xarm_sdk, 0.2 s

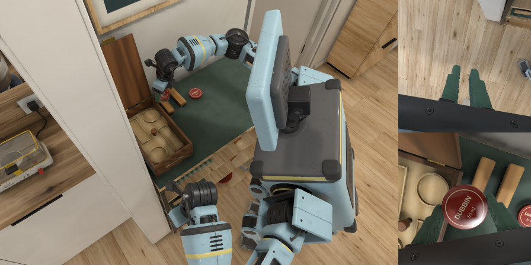R 639 -190 985, 21 -2 -98, -12 -99 -1, 66. L 386 338 1040, 28 18 -94, -59 -75 -32, 16. Base. Camera 270 528 1918, 14 -51 -85, -96 -27 0
right.set_servo_cartesian([638.8, -190.4, 984.7, -179.5, -12.0, -6.9])
right.set_gripper_position(511)
left.set_servo_cartesian([385.7, 337.7, 1040.1, -161.5, -5.7, -40.1])
left.set_gripper_position(120)
base.move(0.0, 0.0, 0.0)

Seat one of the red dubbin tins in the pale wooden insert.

right.set_servo_cartesian([650.2, -168.3, 987.7, -179.3, -12.7, 2.1])
right.set_gripper_position(434)
left.set_servo_cartesian([385.6, 337.7, 1040.0, -161.5, -5.7, -40.1])
base.move(-0.2, 0.0, 0.0)
